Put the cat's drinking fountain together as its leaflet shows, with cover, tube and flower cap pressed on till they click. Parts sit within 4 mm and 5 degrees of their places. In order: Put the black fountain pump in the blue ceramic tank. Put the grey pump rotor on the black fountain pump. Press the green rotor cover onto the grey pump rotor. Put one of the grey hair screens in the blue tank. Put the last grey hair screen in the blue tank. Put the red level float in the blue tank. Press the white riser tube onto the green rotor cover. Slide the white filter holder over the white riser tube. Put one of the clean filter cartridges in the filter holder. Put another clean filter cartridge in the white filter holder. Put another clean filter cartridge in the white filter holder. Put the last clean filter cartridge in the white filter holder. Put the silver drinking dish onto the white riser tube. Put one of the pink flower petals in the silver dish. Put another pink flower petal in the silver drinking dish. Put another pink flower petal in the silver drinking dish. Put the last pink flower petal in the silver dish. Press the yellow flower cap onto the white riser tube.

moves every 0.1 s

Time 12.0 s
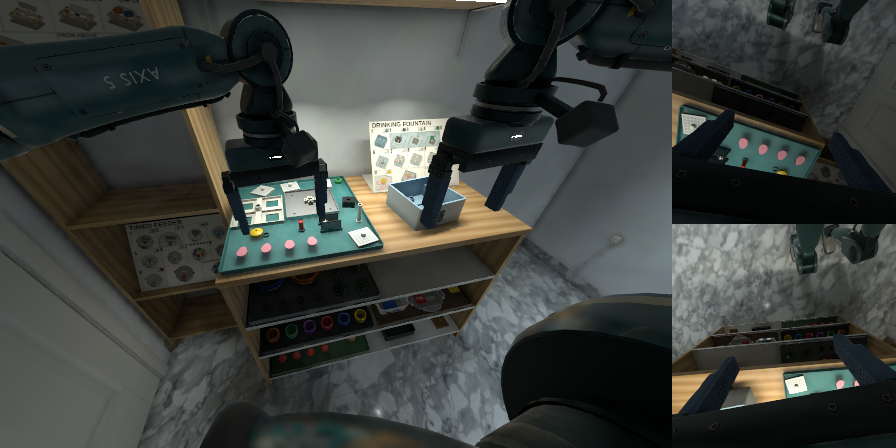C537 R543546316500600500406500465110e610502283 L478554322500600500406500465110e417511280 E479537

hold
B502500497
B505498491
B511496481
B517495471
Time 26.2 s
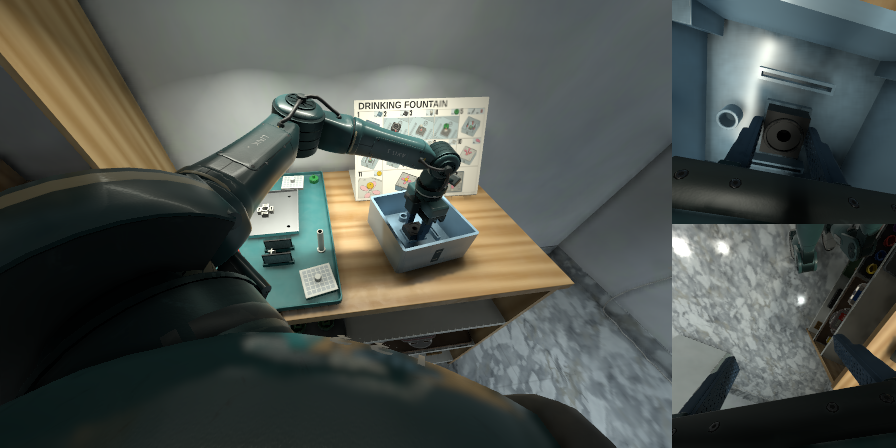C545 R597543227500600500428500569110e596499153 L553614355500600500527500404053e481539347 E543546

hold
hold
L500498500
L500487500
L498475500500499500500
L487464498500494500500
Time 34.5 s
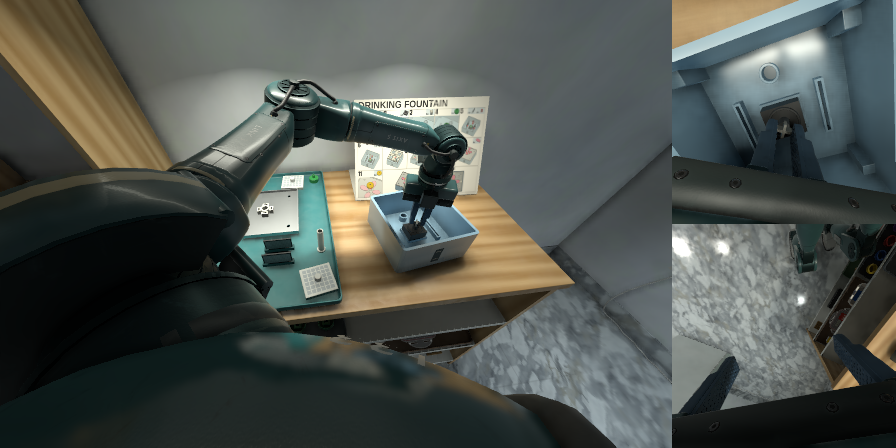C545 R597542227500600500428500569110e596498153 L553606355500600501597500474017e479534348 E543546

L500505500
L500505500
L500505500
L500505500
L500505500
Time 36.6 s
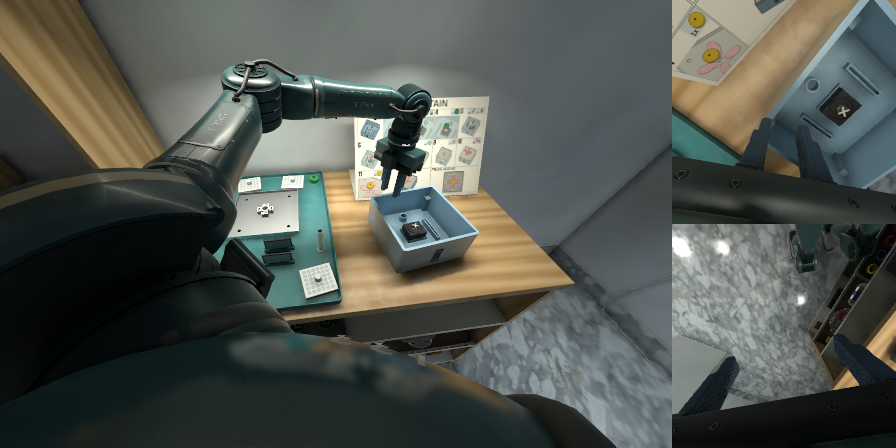C545 R597542227500600500428500569110e596499153 L533592373497600498558500418030e463529350 E543546

L460499534499540503500
L461499534499540503500
L461499535500540503500
L461499535500540503500
L461499535501540503500
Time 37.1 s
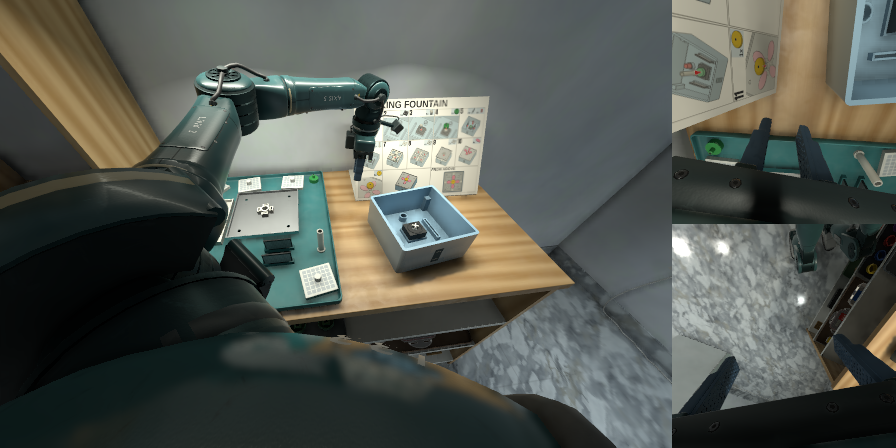C545 R597542227500600500428500569110e596499153 L512591391491600501489500401030e453530350 E543546

L461499535501540503500e486498499
L461500535501540503500
L462504536502540502500
L462512536502540502500
L463518535502539502500
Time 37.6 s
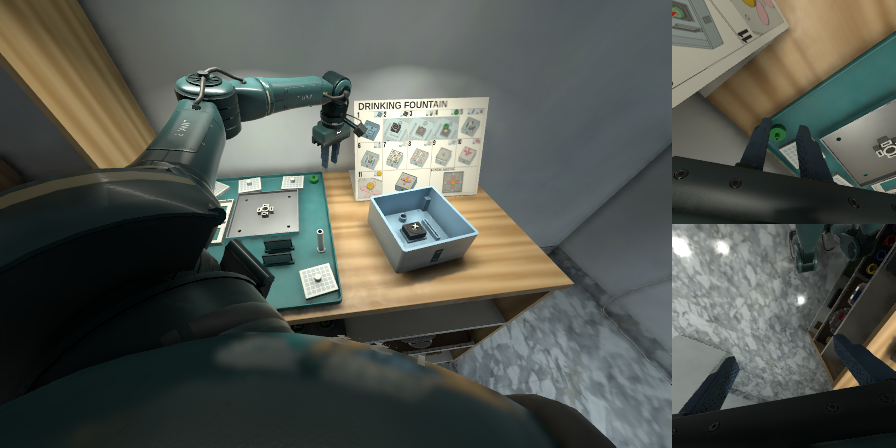C545 R597543227500600500428500569110e596499153 L491594410491599510425501434030e446532349 E543546

L464523533503538502500
L471525527502531501500
L482524517501520501500
L493517508501510500500
L498508502
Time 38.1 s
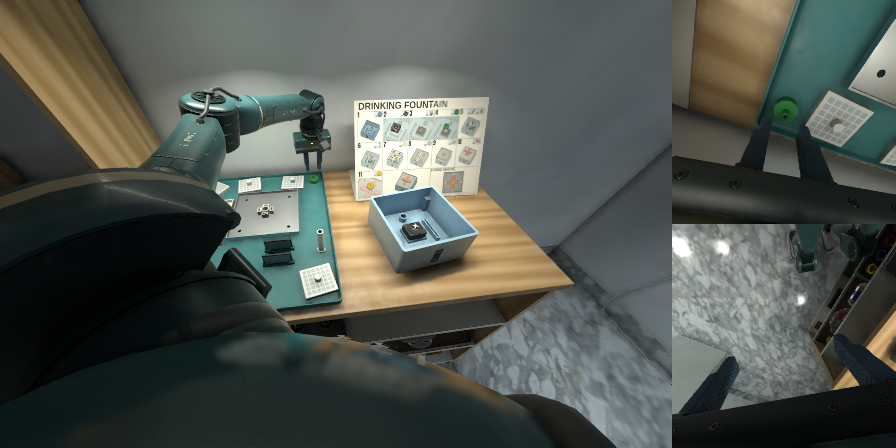C545 R597543227500600500428500569110e596499153 L479605422496599516403500474030e444538349 E543546

hold
L500500500
hold
L500505500
L500513500501500501500
L500518500
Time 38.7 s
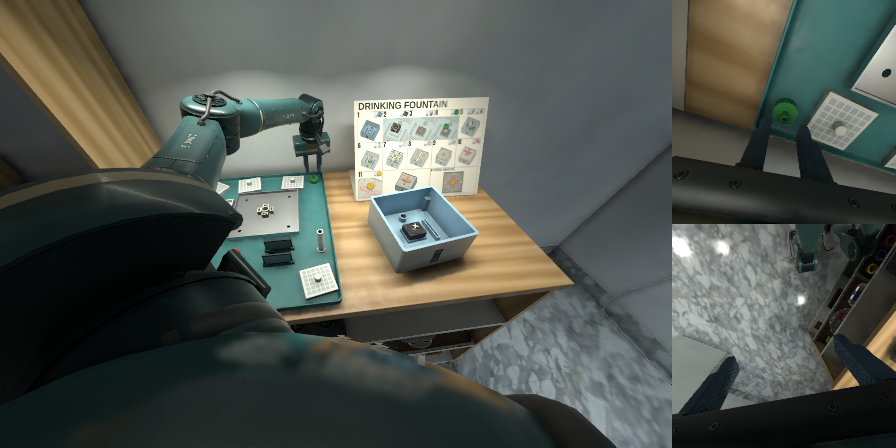C545 R597543227500600500428500569110e596499153 L478608422496598517403500474030e444539349 E543546

L500518500
L500514500
hold
hold
hold
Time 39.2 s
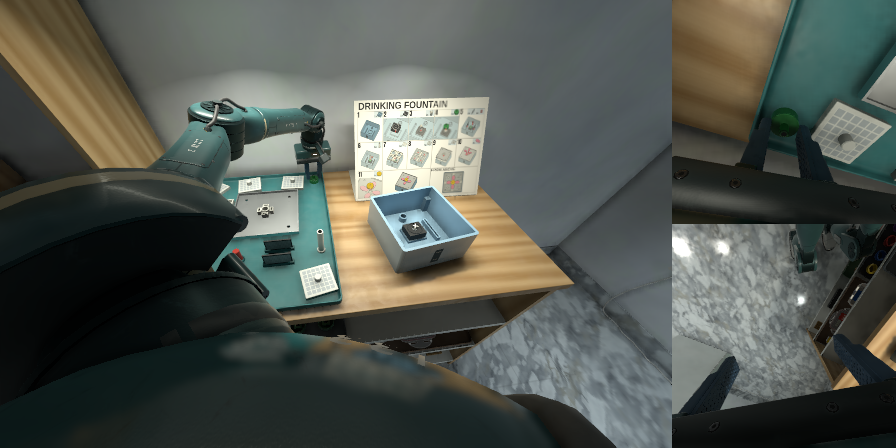C545 R597543227500600500428500569110e596499153 L479614422495598517403500474030e445542349 E543546

L500500500
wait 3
L500500499500500500470
hold
L500500500
hold
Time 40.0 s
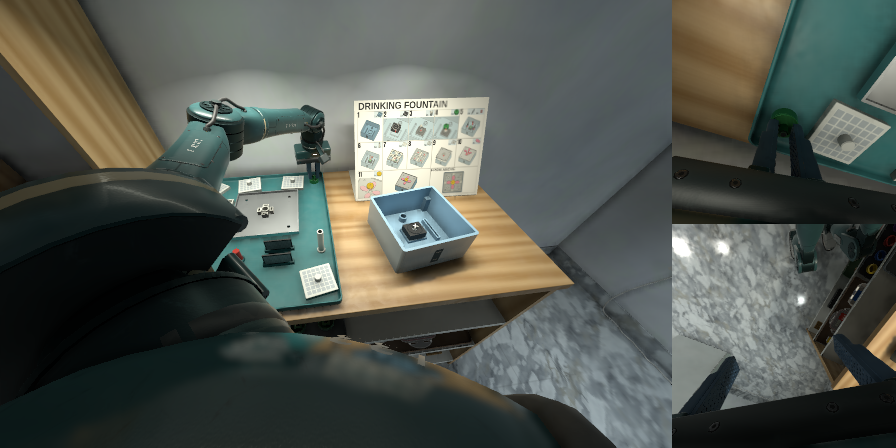C545 R597543227500600500428500569110e596499153 L479614422495598517403500474011e445542349 E543546

hold
hold
L500494500
L500481500
L506470495
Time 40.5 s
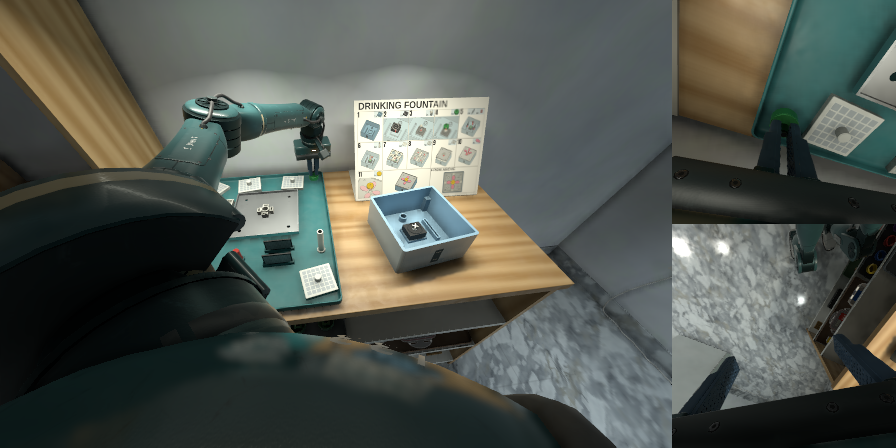C545 R597543227500600500428500569110e596499153 L479609422495598517403500474009e444540349 E543546

L517465485500498500500
L527468476500497501500
L534475470500497500500e497486499
L537482467499496500500e503488500
L539485465499496500500e509490502
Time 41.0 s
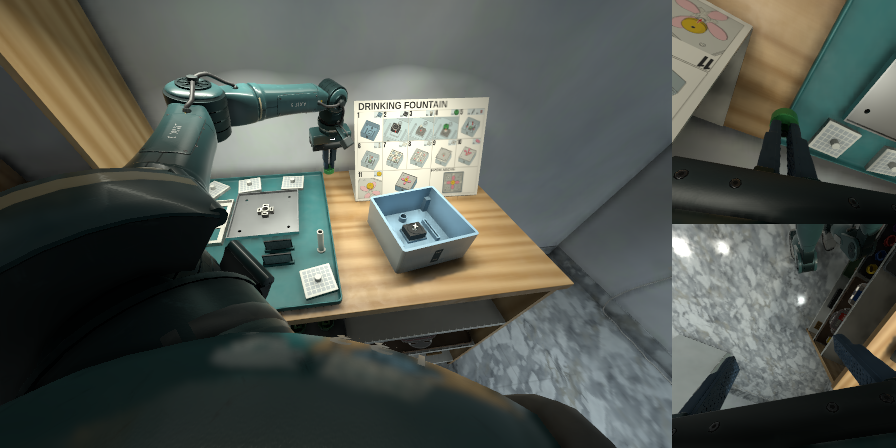C545 R597543227500600500428500569110e596499153 L495595408494598517405500469009e442533348 E543546

L540489464499496500500e511493502
L541492464500496500500e514493502
L541494464500496500500
L541495463500496500500
L541496463499496500500
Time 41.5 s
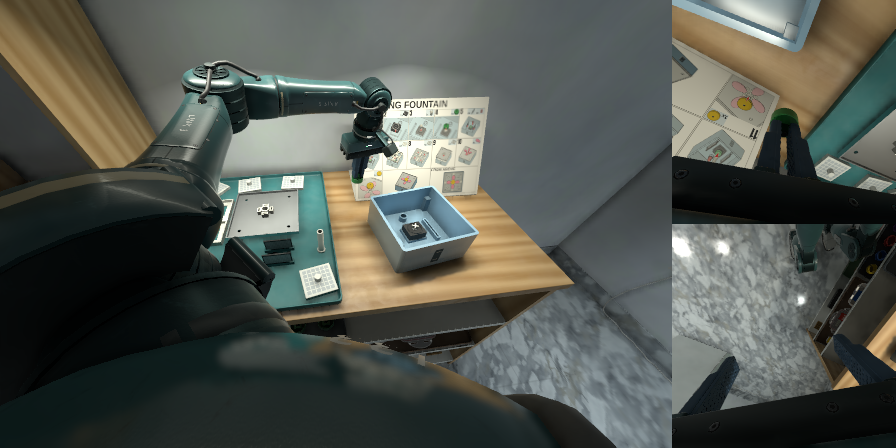C545 R597543227500600500428500569110e596499153 L516591388492598517408500462009e450529349 E543546

L541496464499496500500
L541496464500496500500
L541496464500496499500
L541499463500496499500e535495498
L541504464500496500500e538497496
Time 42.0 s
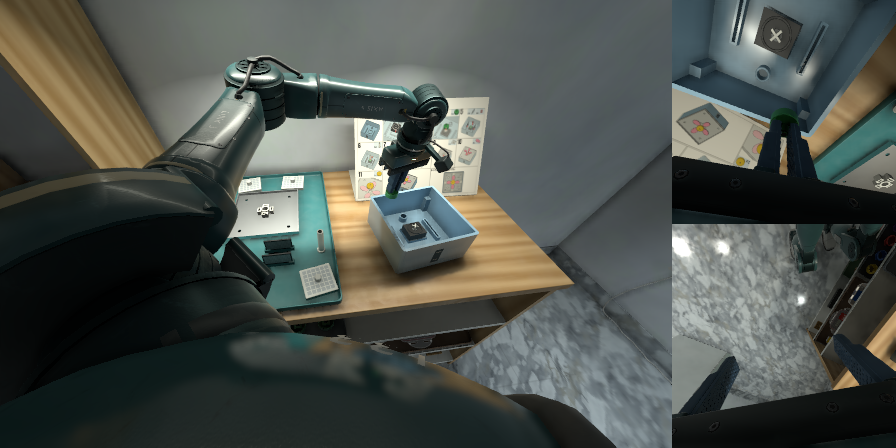C545 R597543227500600500428500569110e596499153 L538590368491598516411500455009e466528349 E543546

L540511466500496500500e539501494
L537519467499496500500
L528524474
L516526485500499499500
L506521495
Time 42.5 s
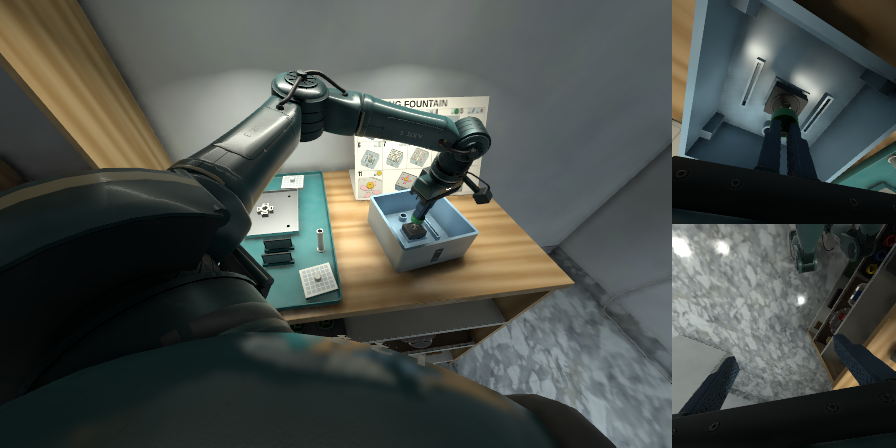C545 R597542227500600500428500569110e596498153 L553600355491598515413499451009e483531346 E543546

hold
L500502500500500500500
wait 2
L500501500
L500503500
L500504500
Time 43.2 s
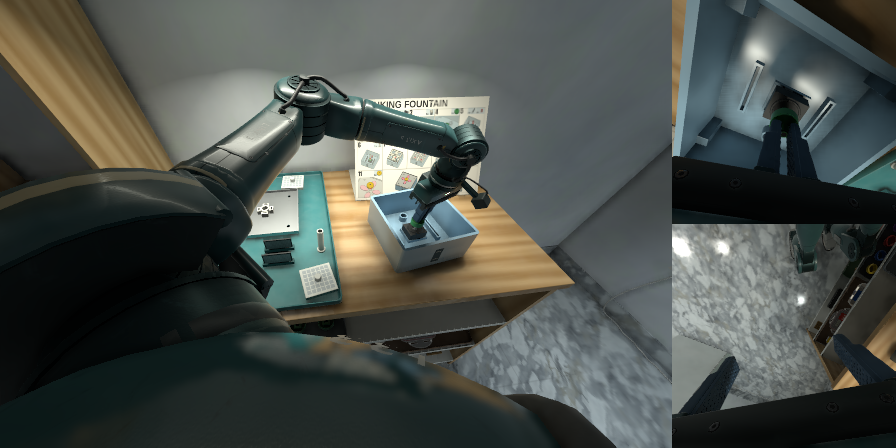C545 R597542227500600500428500569110e596498153 L553602355491598515413500451009e484532346 E543546

L499505500
L499505500
L500505500
L500504500
L500504500
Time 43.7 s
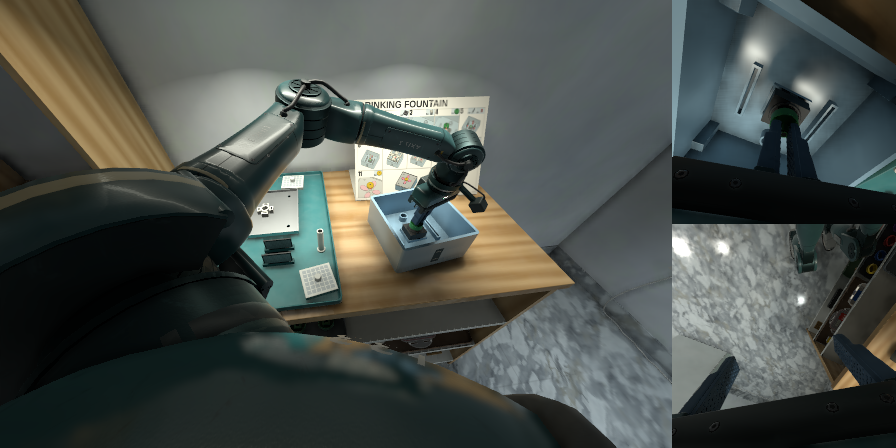C545 R597542227500600500428500569110e596498153 L553604355491598515413500451009e484533346 E543546

L500505500
L500505500
L500504500
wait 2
L500503500
L500504500
L500506500
L500508500
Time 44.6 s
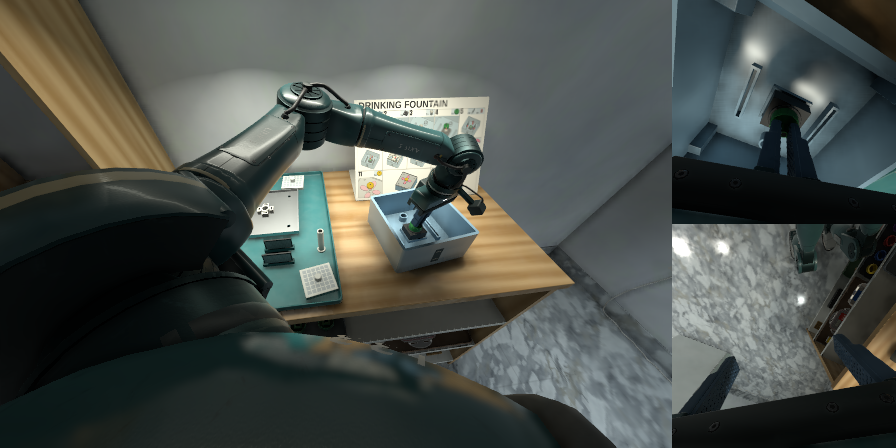C545 R597542227500600500428500569110e596499153 L553606356491598516413500450009e484534346 E543546

L500510500
L500512500
hold
L500509500
L500506500
L500503500
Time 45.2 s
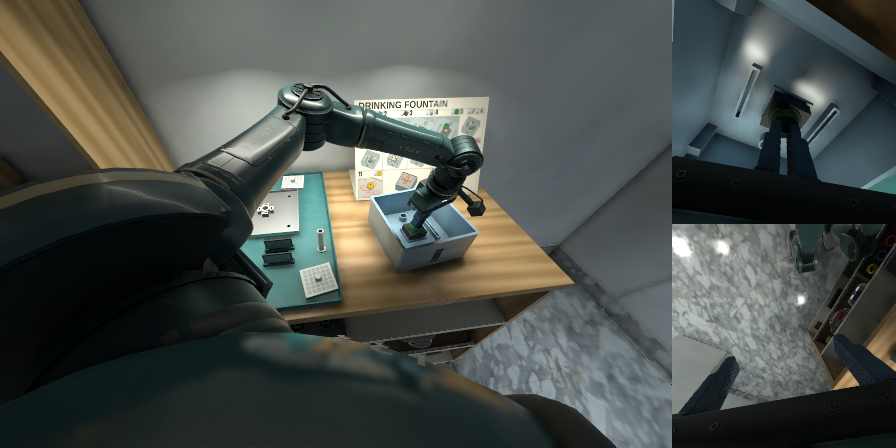C545 R597542227500600500428500569110e596499153 L553606356491598516413500450009e485535346 E543546

L500501500
L500500500499500500500
hold
hold
L500500500500500500521
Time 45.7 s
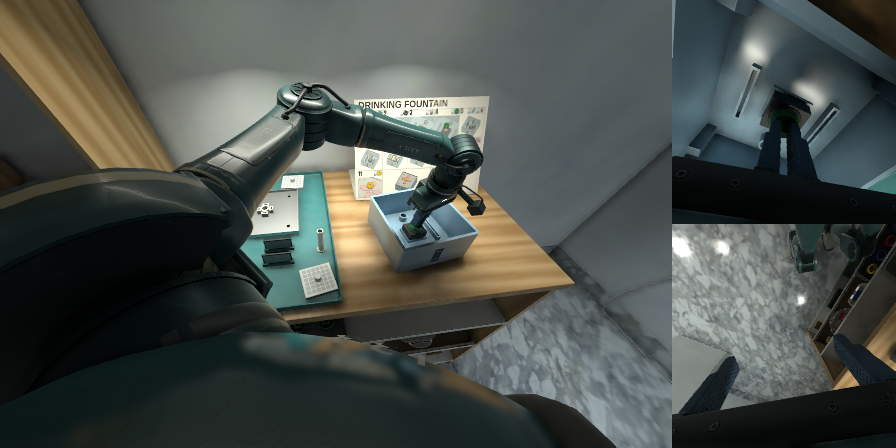C545 R597542227500600500428500569110e596498153 L553606355491598515413500450009e484535346 E543546

hold
hold
hold
hold
hold
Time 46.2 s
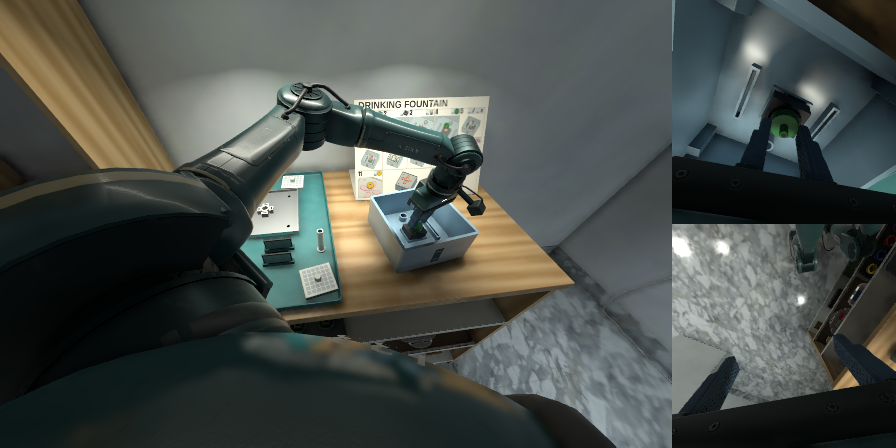C545 R597542227500600500428500569110e596498153 L553606355491598515413500450030e484535346 E543546

L500497500
L500486500
L496474499499499500500
L479469496499493500500
L460472494498485499500
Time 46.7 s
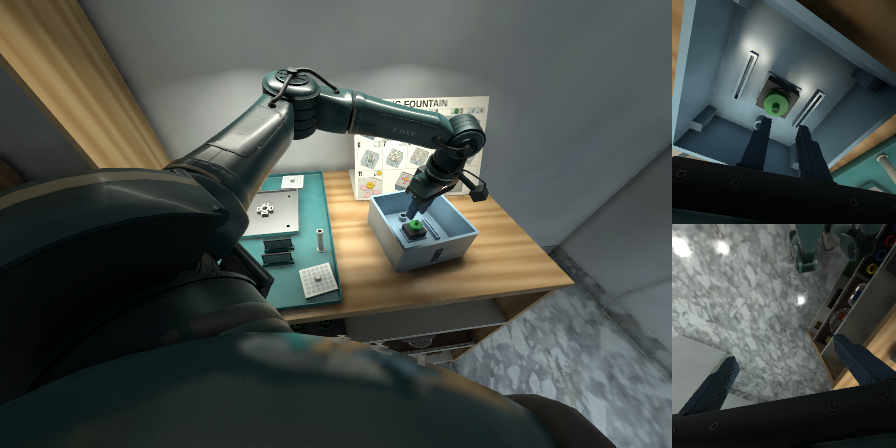C545 R597542227500600500428500569110e596498153 L547596354490599514417499445030e480530347 E543546

L446482493498480498500
L440491492497478498500
L437498491497477498500
L436501490497477498500e435501495
L436503490498477498500
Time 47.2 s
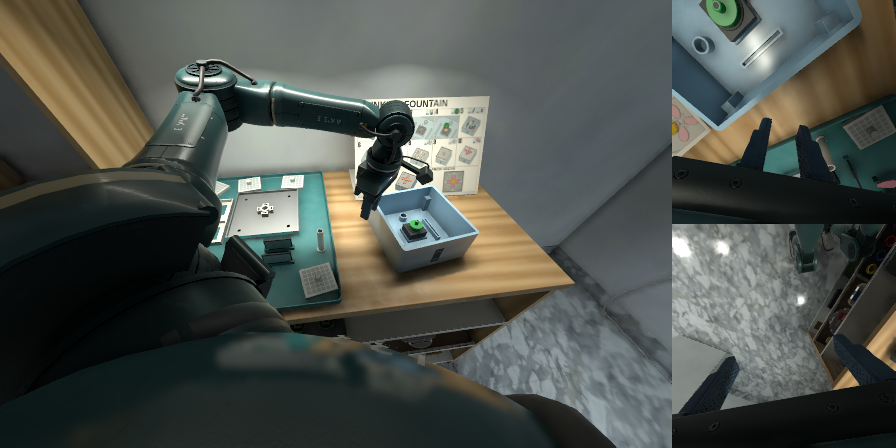C545 R597542227500600500428500569110e596498153 L515592350491599506445500416030e448528349 E543546

L437504490498477497500
L437505491498477497500
L437505491498476497500
L437505491498476498500
L438506491499477498500
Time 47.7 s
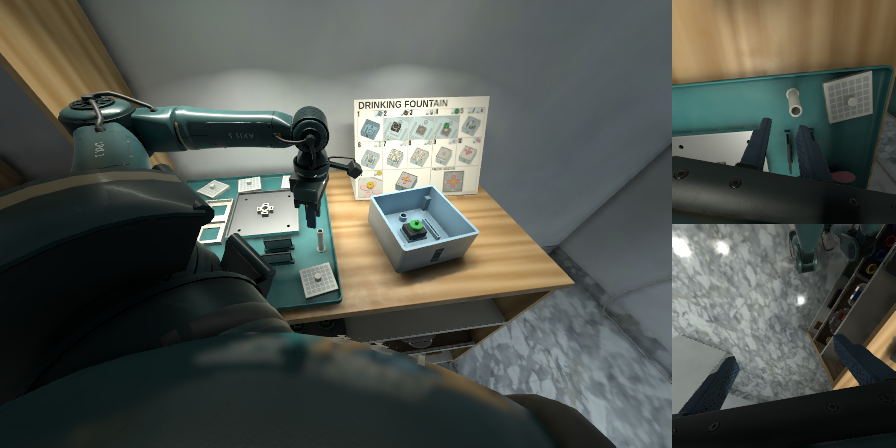C545 R597542227500600500428500569110e596498153 L482594345496600500485500401030e413536334 E543546

L439509492500478497500
L444512492500480497500
L461515494500486499500
L478517497499492500500
L491511500499496500500
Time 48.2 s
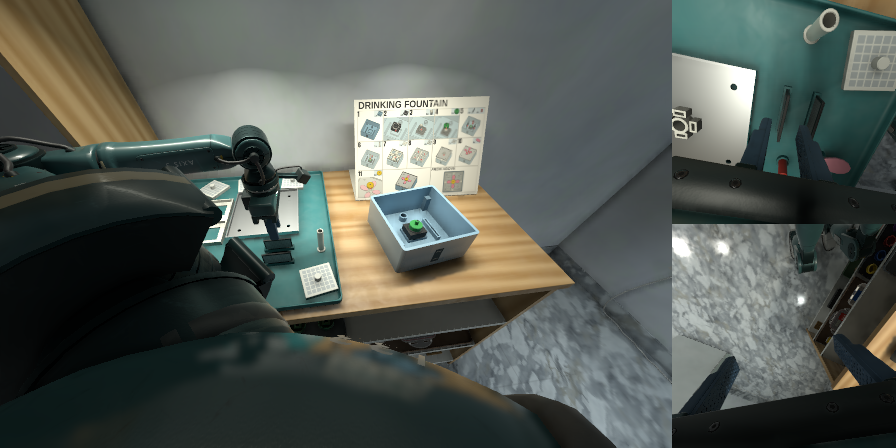C545 R597542227500600500428500569110e596498153 L461602343500600499511499401030e393542311 E543546

L497504500
hold
hold
L501509500501499501500
L502518501
L501521500501499500500
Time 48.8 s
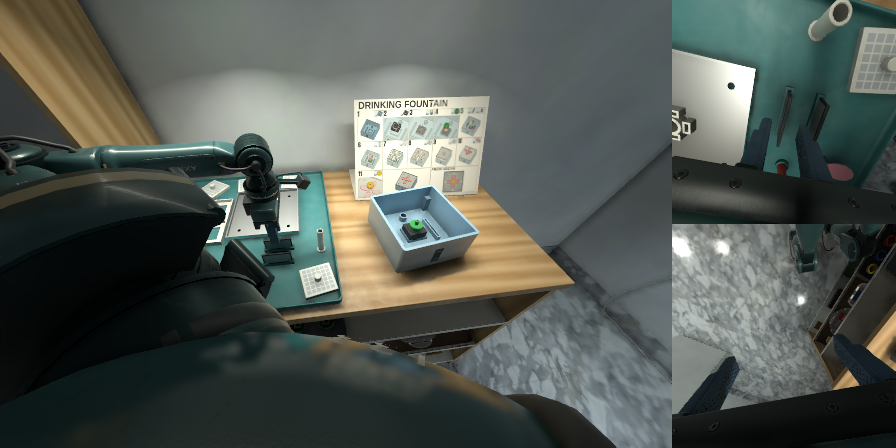C545 R597542227500600500428500569110e596498153 L461606343499600500513500401030e393542312 E543546

L500518500e501501501
L500511500e500503500
hold
hold
hold
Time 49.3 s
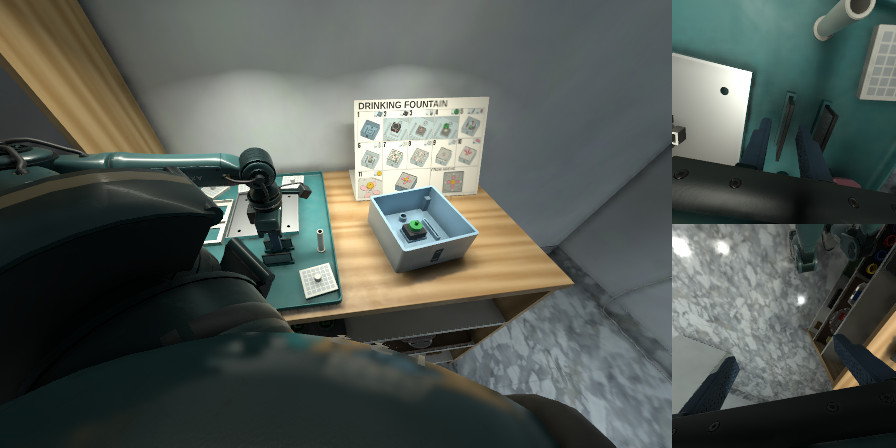C545 R597543227500600500428500569110e596499153 L461611343500600501513501401030e393543312 E543546

L500500500500500500470
hold
hold
hold
hold
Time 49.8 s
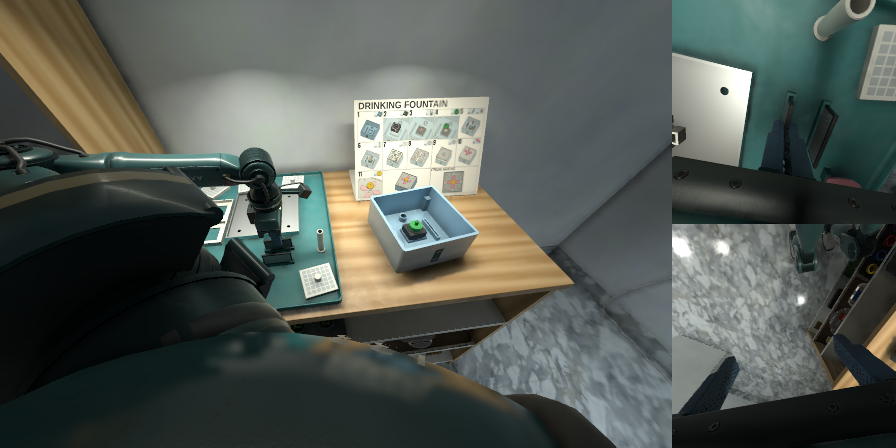C545 R597543227500600500428500569110e596499153 L461611343500600501513501401004e393543312 E543546

hold
L500498500
L500488500
L502475500500501500500
L513463502500505500500
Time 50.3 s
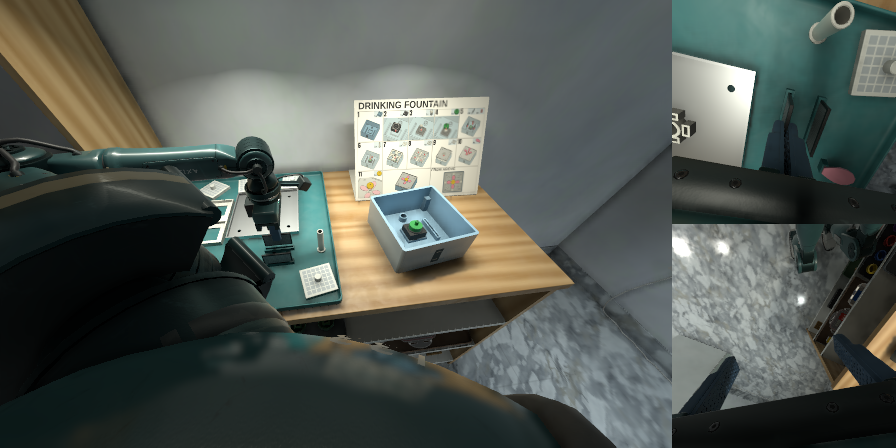C545 R597543227500600500428500569110e596499153 L462604343500600501512501401003e393543312 E543546

L526457504499510501500
L540461507499515501500
L549470508500519500500
L556482509500522500500
L560491509500523500500
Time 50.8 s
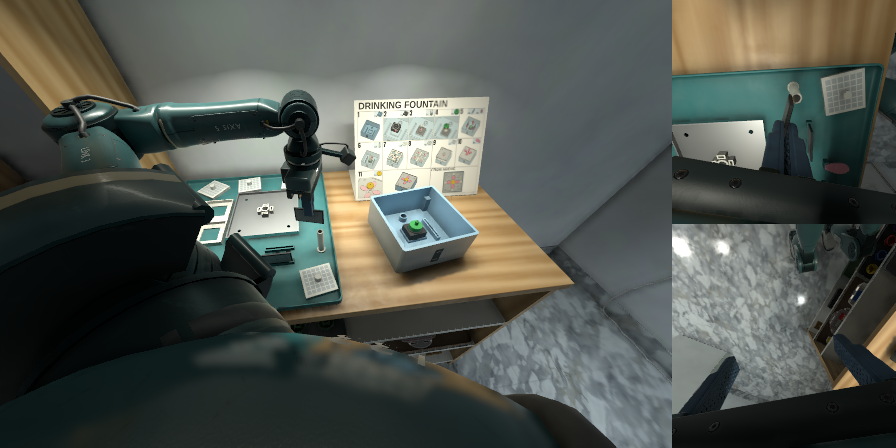C545 R597543227500600500428500569110e596499153 L486588347499600500480500402003e409536332 E543546

L561497509500524499500e554480536
L561498510500524499500e556481530
L560497510500524499500
L561498509500524499500
L561499510500524499500
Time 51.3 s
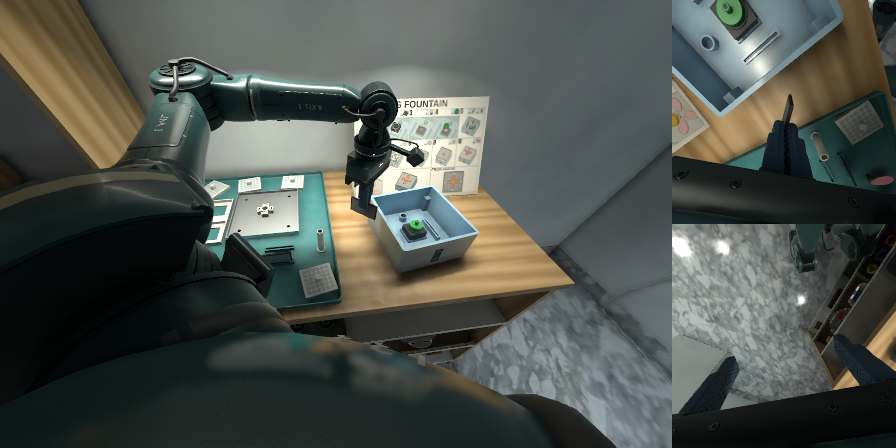C545 R597542227500600500428500569110e596498153 L518586351499600500439499420003e440528347 E543546

L561499510501524500500
L560503510501523500500
L560509510500523499500
L559515511500523499500
L557520510501523499500
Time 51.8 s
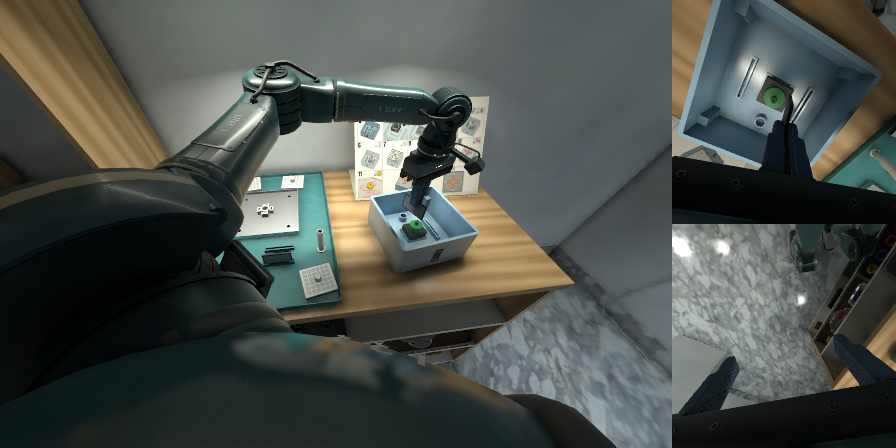C545 R597543227500600500428500569110e596498153 L551590356499600500412499453003e473529349 E543546

L552526509501521499500
L544530509501518499500
L527530507501511500500
L511526504
L501516503
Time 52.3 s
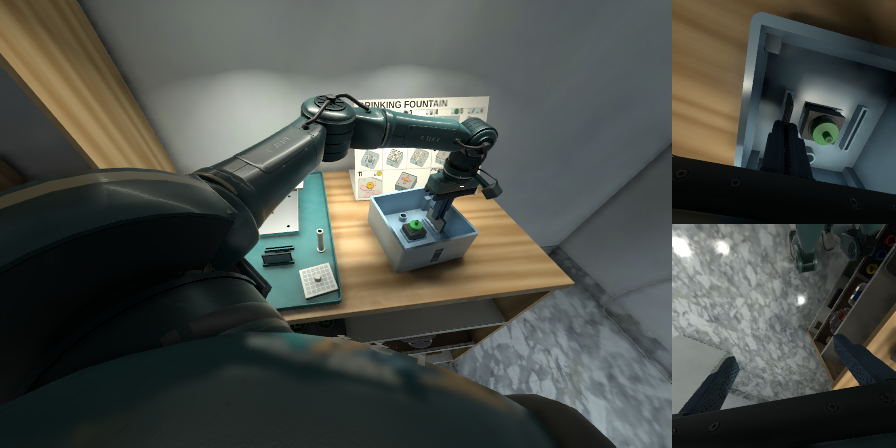C545 R597543227500600500428500569110e596498153 L567604358499600500404499473003e494538342 E543546

hold
hold
hold
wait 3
L500500501
hold
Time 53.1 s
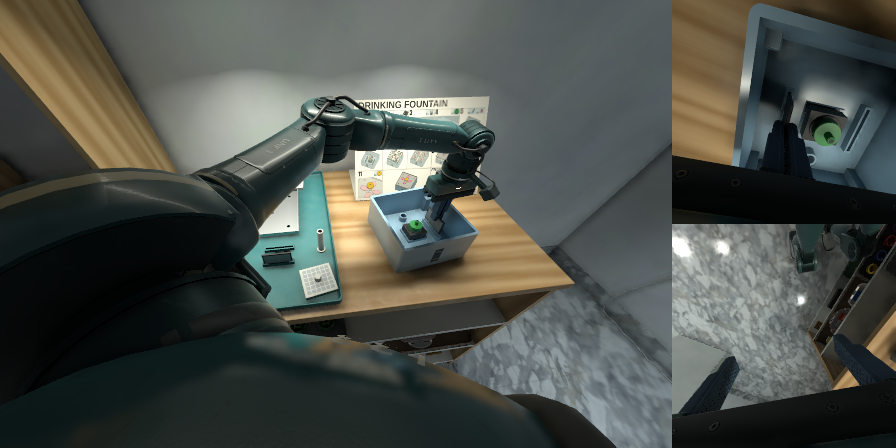C545 R597543227500600500428500569110e596499153 L566605359499600501404499473003e494538342 E543546

hold
hold
L500501500500501499500
L499503499
L499505500
L500506500
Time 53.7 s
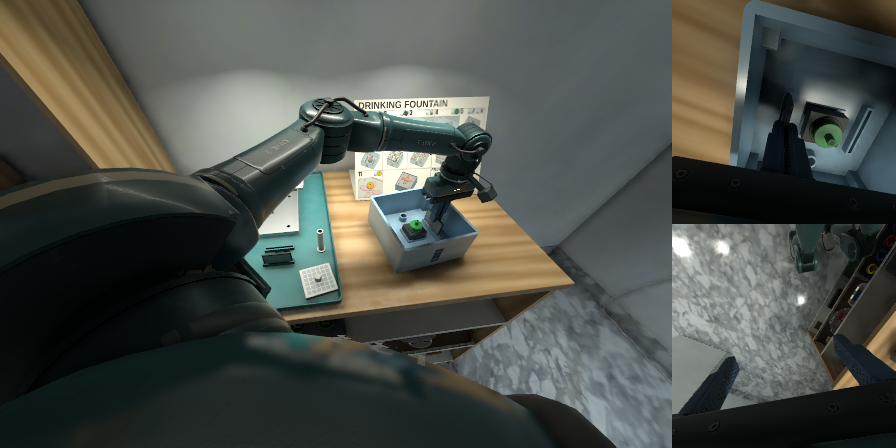C545 R597543227500600500428500569110e596499153 L566606359500600501404500474003e493539343 E543546

L501505500
L500505500
L500507500
L500506500e501498499
Re500499500 L500505500e501499500
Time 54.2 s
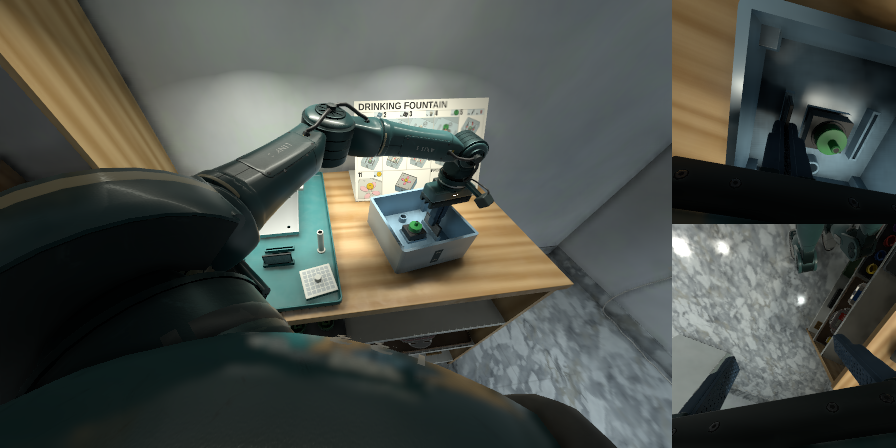C545 R597544227500600500428500569110e596500153 L566611359500600501404500474003e494542342 E543546

L500505500
L500505500
hold
hold
hold
L500502500500500500527
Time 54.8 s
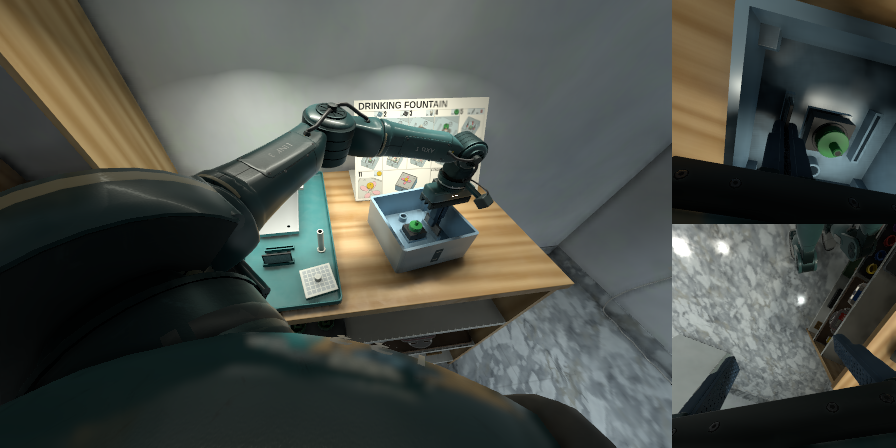C545 R597543227500600500428500569110e596499153 L566610359500600500403500474003e494541342 E543546

hold
hold
hold
hold
hold
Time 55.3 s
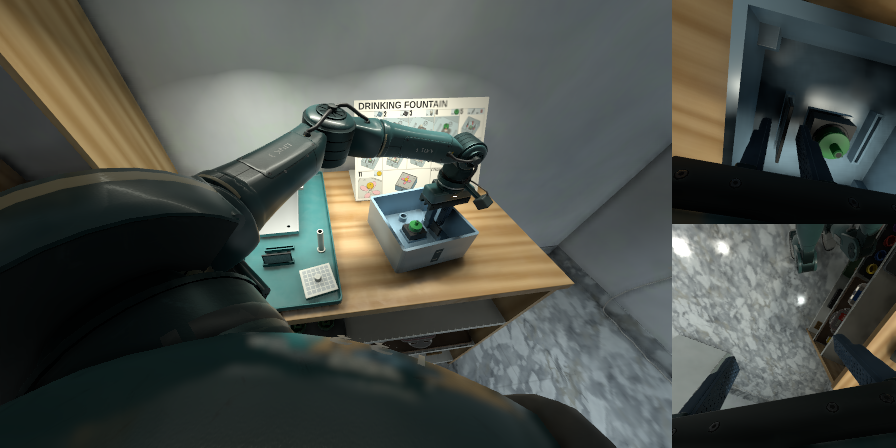C545 R597543227500600500428500569110e596499153 L566611359500600500404500474030e494541342 E543546

L500492500
L500480500
L499464500
L498451499500499500500
L486455496500494500500
